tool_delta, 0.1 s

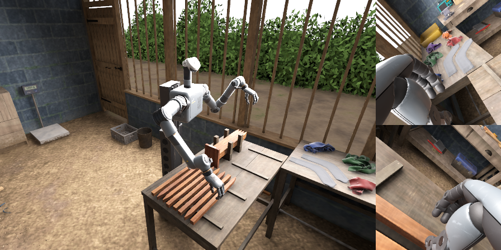R 174 936 978, -1 100 0, 76 0 -64, 32, tips 17 23 123, 26 71 125, 6 71 124, -15 71 121. L 553 646 1761, 15 98 -12, -77 20 60, 32, tips 17 -23 123, 26 -71 125, 6 -71 124, -15 -72 121. Base. Camera 1815, 0 44 90, 100 0 0

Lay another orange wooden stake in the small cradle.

R498500513500500500501t500500500i500500500m500500500r500499500 L499500500500500500501t500500500i500500500m500500500r500500500 B500500500
